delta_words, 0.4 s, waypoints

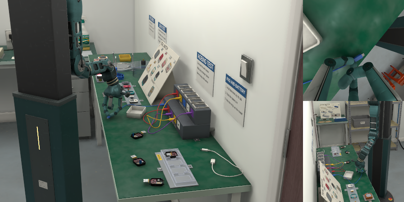R -202 757 1820, -18 94 -29, -90 -28 -33, 8, tips 0 -7 147, -18 -11 98, -7 4 148. Base. Camera 775, 0 35 94, 100 -1 0

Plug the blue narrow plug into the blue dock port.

R up 30 close 3t500509493i500500501m513493491 B500500500
